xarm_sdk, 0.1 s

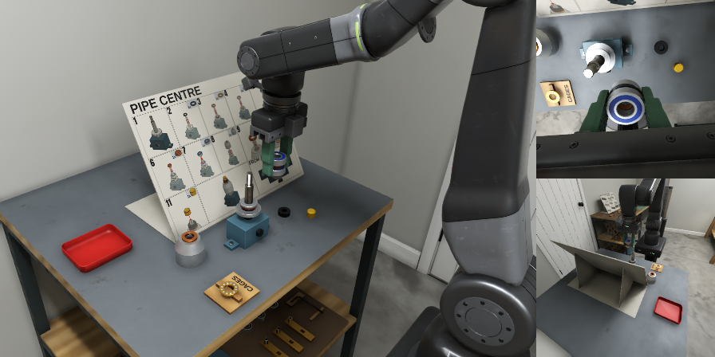R 498 -37 173, 1 1 -100, 1 -100 -1, 38. Base. Camera 12 556 598, 56 -65 -51, -74 -67 5
arm.set_servo_cartesian([497.8, -36.6, 172.8, -179.6, -0.3, 0.5])
arm.set_gripper_position(296)
base.move(0.0, 0.0, 0.0)

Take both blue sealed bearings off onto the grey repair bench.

arm.set_servo_cartesian([485.5, -53.8, 148.4, -179.8, -0.2, 0.5])
arm.set_gripper_position(218)
base.move(-0.1, -0.1, 0.0)
